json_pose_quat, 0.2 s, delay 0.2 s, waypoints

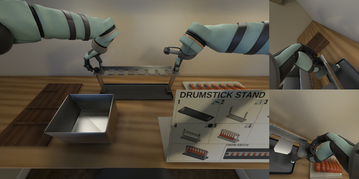R 562 -222 1069, 0 0 -100, 91 -42 0, 32, tips 12 17 104, 21 61 105, 6 61 105. L 565 203 1069, -1 0 -100, 7 -100 0, 32, tips 13 -17 104, 20 -61 105, 6 -61 105. Base. Head 0 38. Camera 161 -1 1342, 68 0 -73, 0 -100 0
{"right": {"position": [0.562, -0.222, 1.069], "rotation": [0.001, 0.843, 0.537, 0.000], "gripper": 0.032, "thumb": [0.012, 0.017, 0.104], "index": [0.021, 0.061, 0.105], "middle": [0.006, 0.061, 0.105]}, "left": {"position": [0.565, 0.203, 1.069], "rotation": [0.001, -0.999, -0.037, 0.003], "gripper": 0.032, "thumb": [0.013, -0.017, 0.104], "index": [0.020, -0.061, 0.105], "middle": [0.006, -0.061, 0.105]}, "base": [0.000, 0.000, 0.000], "head": [-0.001, 0.663]}

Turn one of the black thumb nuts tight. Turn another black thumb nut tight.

{"right": {"position": [0.564, -0.223, 1.068], "rotation": [0.000, 0.753, 0.658, 0.001], "gripper": 0.022, "thumb": [0.013, 0.022, 0.104], "index": [0.020, 0.056, 0.105], "middle": [0.006, 0.055, 0.105]}, "left": {"position": [0.565, 0.201, 1.069], "rotation": [0.002, -0.982, -0.188, 0.000], "gripper": 0.008, "thumb": [0.013, -0.024, 0.105], "index": [0.020, -0.053, 0.106], "middle": [0.005, -0.054, 0.105]}}
